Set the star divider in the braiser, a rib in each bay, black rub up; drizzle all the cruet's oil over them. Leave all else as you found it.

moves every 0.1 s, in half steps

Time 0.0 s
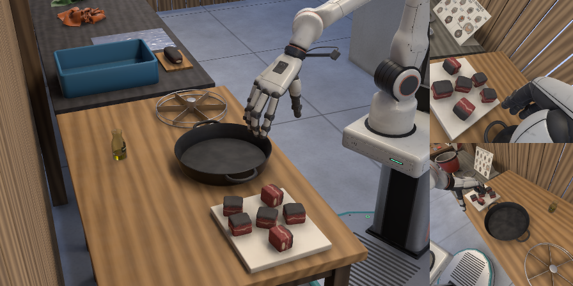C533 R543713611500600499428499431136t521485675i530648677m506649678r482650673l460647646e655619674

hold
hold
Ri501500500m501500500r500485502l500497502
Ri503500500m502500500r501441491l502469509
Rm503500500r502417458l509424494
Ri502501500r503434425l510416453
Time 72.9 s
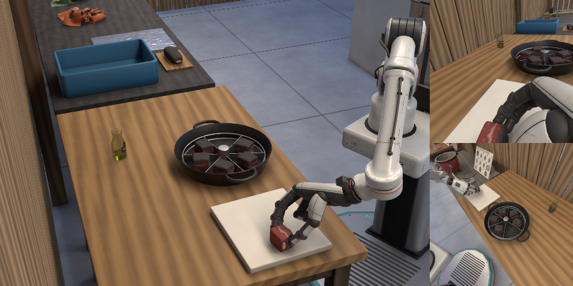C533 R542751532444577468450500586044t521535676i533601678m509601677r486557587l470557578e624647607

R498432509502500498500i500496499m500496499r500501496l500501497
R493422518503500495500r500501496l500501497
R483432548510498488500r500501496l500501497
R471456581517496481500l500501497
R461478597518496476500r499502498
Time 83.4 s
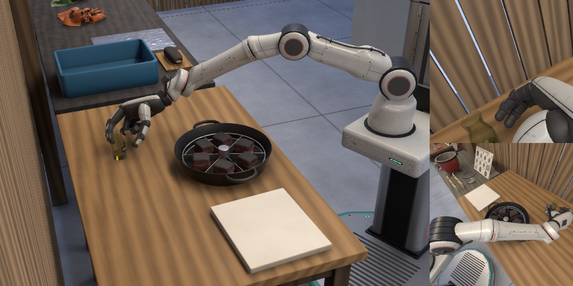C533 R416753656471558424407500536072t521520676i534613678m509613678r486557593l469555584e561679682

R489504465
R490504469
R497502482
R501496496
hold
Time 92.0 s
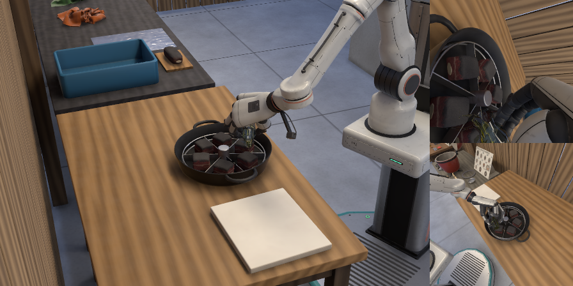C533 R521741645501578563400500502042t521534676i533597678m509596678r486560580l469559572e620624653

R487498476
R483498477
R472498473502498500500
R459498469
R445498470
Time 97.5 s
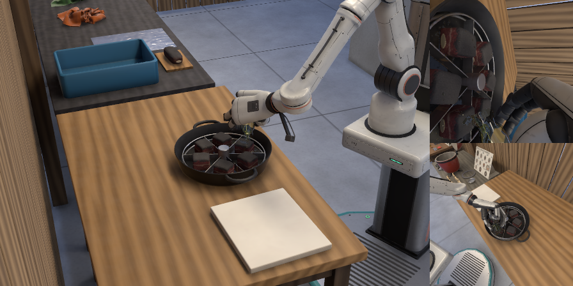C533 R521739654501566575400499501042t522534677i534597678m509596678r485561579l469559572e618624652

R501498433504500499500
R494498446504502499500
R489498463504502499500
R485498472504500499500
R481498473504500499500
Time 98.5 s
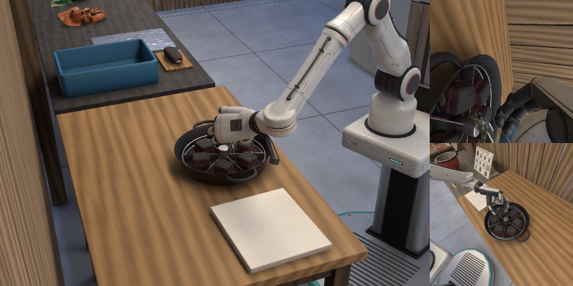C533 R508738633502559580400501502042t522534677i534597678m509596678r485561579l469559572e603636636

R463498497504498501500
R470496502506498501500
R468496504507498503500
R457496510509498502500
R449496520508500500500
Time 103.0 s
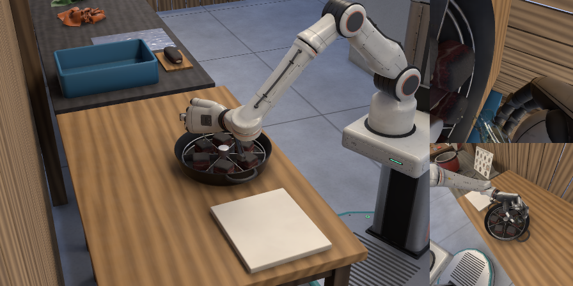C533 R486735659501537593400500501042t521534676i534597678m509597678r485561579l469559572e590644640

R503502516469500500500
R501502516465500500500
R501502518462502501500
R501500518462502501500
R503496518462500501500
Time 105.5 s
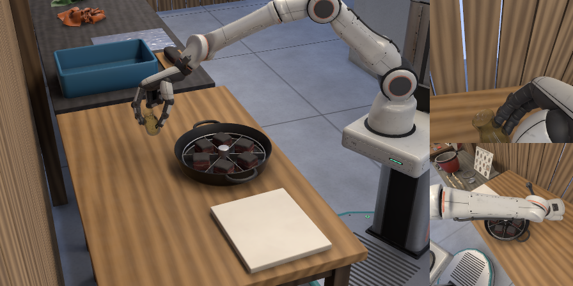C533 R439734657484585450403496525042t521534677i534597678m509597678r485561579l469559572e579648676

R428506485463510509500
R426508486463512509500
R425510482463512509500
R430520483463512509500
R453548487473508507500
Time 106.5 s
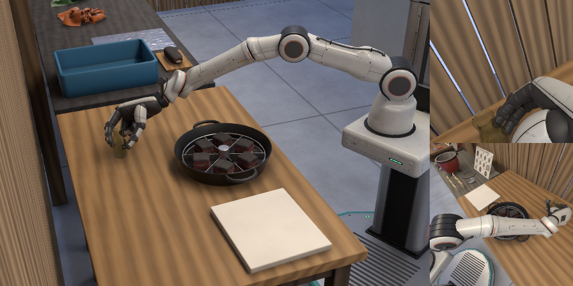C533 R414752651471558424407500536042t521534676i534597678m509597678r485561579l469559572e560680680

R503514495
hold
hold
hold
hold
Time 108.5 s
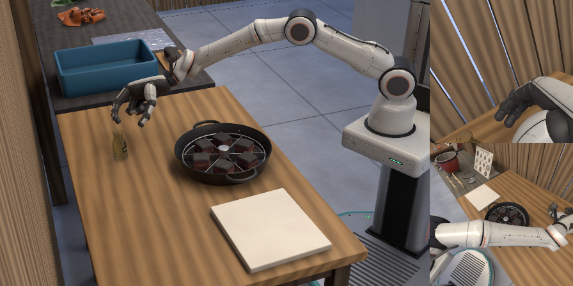C533 R421739668470558424407500537072t521520677i534613678m509614678r486558592l469555584e566668687

R507462513r500499501
R505480507
hold
hold
hold
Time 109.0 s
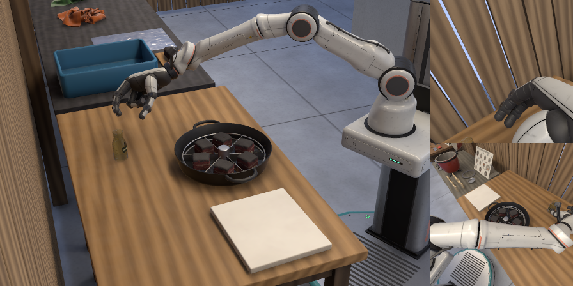C533 R422733671471558424407500536072t522520677i534613678m509614678r486557593l470555584e568666688

hold
hold
hold
R504496499
hold
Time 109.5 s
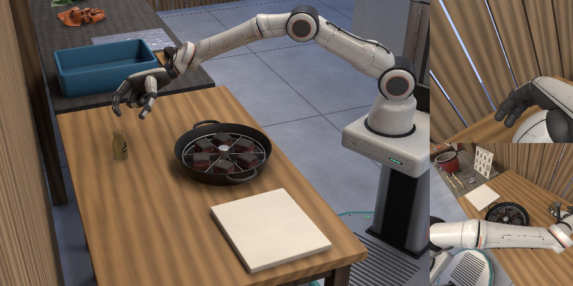C533 R422733671471558424407500536072t522520677i534613678m509614678r486557593l470555584e568666688

hold
R502496500
hold
hold
hold
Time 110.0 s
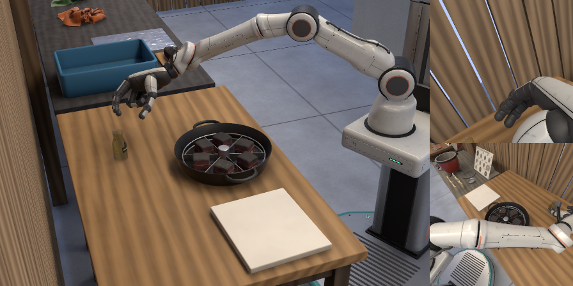C533 R422733670471558424407500536072t522520677i534613678m509614678r486557593l470555584e568665687

hold
hold
hold
hold
hold
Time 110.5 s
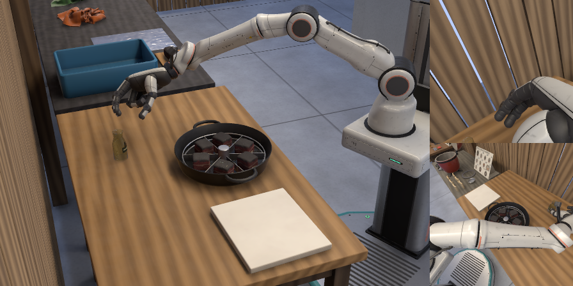C533 R422733670471558424407500536072t522520677i534613678m509614678r486557593l470555584e568665687

hold
hold
hold
hold
hold
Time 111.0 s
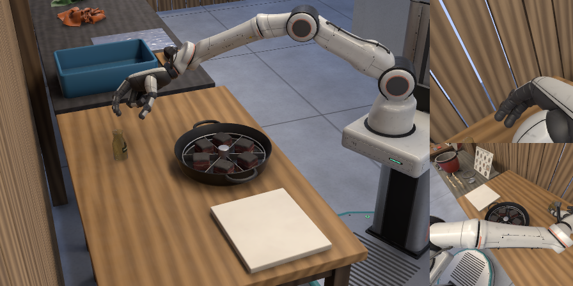C533 R422733670471558424407500536072t522520677i534613678m509614678r486557593l470555584e568665687

hold
hold
hold
hold
hold
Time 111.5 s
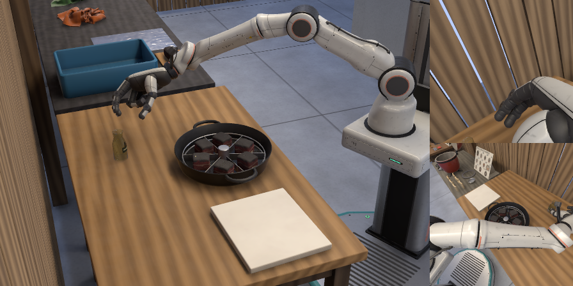C533 R422733670471558424407500536072t522520677i534613678m509614678r486557593l470555584e568665687

hold
hold
hold
hold
hold
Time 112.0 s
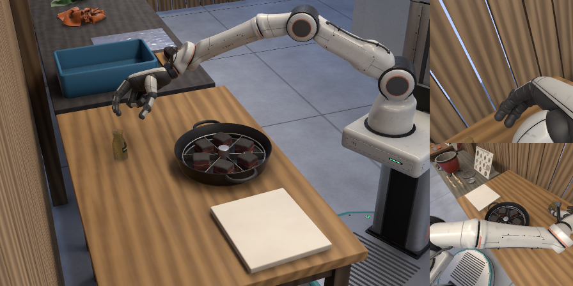C533 R422733670471558424407500536072t522520677i534613678m509614678r486557593l470555584e568665687

hold
hold
hold
hold
hold
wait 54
done
